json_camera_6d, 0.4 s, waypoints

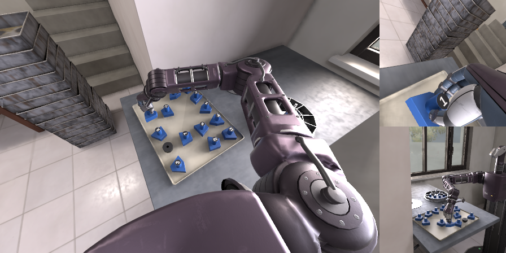R -178 -71 549, 0 54 84, -83 -47 30, 18, tips 13 24 104, 20 56 105, 6 55 105, -8 34 51, -17 33 46. Base. Head -20 57. Camera 509, 0 -54 -84
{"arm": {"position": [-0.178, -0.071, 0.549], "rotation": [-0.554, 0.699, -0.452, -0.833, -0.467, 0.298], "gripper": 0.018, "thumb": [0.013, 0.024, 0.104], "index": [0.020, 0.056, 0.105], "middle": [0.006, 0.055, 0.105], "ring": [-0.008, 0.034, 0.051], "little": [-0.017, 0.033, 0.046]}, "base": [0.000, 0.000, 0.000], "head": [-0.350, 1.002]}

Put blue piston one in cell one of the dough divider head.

{"arm": {"position": [-0.087, -0.106, 0.510], "rotation": [-0.695, 0.604, -0.389, -0.719, -0.588, 0.371], "gripper": 0.004, "thumb": [0.013, 0.031, 0.103], "index": [0.020, 0.053, 0.104], "middle": [0.006, 0.051, 0.104], "ring": [-0.008, 0.034, 0.051], "little": [-0.017, 0.034, 0.045]}, "base": [0.000, 0.000, 0.000], "head": [-0.349, 1.002]}
